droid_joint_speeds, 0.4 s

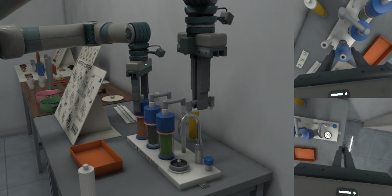R joints 121 25 -125 79 -58 77 24, 694 -197 254, 0 0 -100, 30 -95 0, 10. L joints 91 37 -88 104 91 -92 -142, 595 177 144, 0 0 -100, -49 -87 0, 65. Torso joints 632. Base. Camera 476 -868 468, 13 95 -27, 99 -15 -4

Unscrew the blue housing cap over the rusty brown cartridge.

[0.00, 0.00, 0.00, 0.00, 0.00, 0.00, 0.00, 1.00, 0.00, 0.00, 0.00, 0.00, 0.00, 0.00, -0.01, 0.49, 0.000, 0.000, 0.000, 0.000]
